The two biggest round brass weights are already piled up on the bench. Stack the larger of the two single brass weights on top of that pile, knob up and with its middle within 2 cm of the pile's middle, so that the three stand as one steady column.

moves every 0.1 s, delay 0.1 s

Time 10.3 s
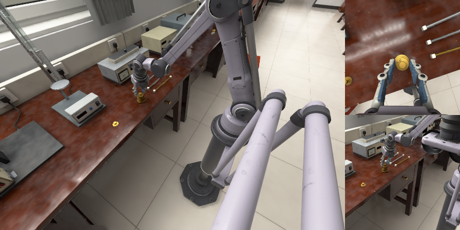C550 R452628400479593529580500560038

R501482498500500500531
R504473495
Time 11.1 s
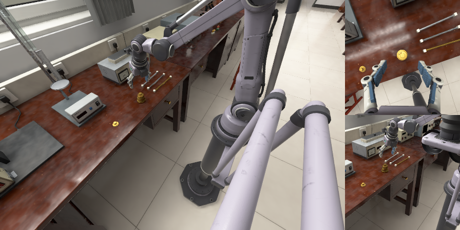C550 R456607395479593529580500560080

hold
hold
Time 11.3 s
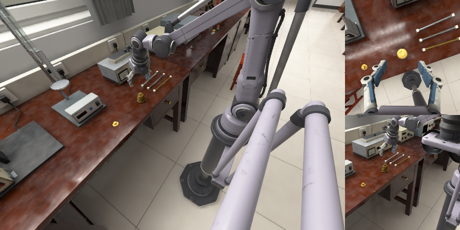C550 R457605393479593529580500560080

hold
hold
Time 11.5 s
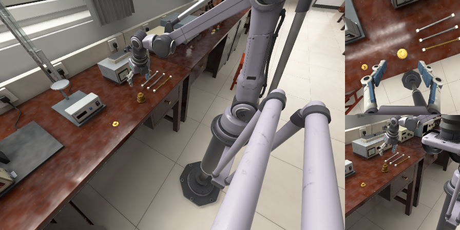C550 R457605393479593529580500560080

hold
hold
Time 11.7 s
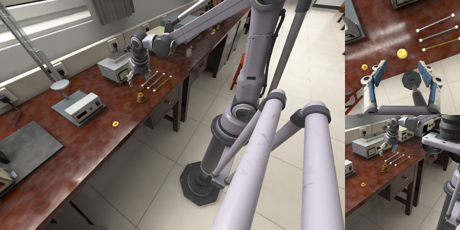C550 R457605393479593529580500560080

hold
hold
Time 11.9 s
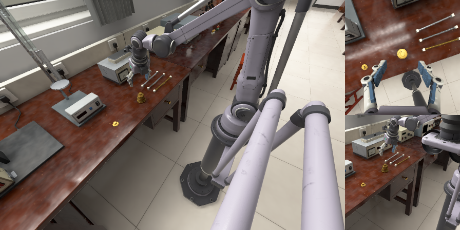C550 R457605393479593529580500560080

hold
hold
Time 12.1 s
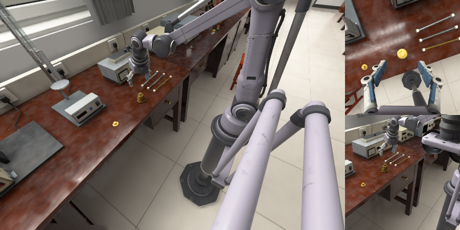C550 R457605393479593529580500560080

done
